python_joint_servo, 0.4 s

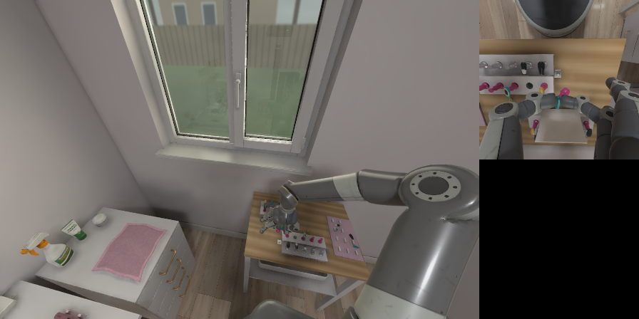R joints 27 45 54 121 -70 53 -46, 490 136 110, 0 -3 -100, -11 99 -3, 5, tips 0 -16 158, 30 94 176, 0 12 159, -30 101 174. Torso joints 769. Base. Camera 20 187 891, 74 28 -62, 35 -94 0
arm.servo_j([0.471, 0.785, 0.949, 2.110, -1.230, 0.927, -0.804])
arm.gripper.move(0.005)
arm.move_thumb(0.000, -0.016, 0.158)
arm.move_index(0.030, 0.094, 0.176)
arm.move_middle(0.000, 0.012, 0.159)
arm.move_ring(-0.030, 0.101, 0.174)
torso.move(0.769)
base.move(0.000, 0.000, 0.000)

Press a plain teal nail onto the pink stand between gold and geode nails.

arm.servo_j([0.281, 0.918, 0.837, 2.022, -1.350, 0.905, -0.641])
arm.gripper.move(0.000)
arm.move_thumb(0.000, -0.011, 0.155)
arm.move_index(0.030, 0.095, 0.176)
arm.move_middle(0.000, 0.004, 0.154)
arm.move_ring(-0.030, 0.107, 0.171)
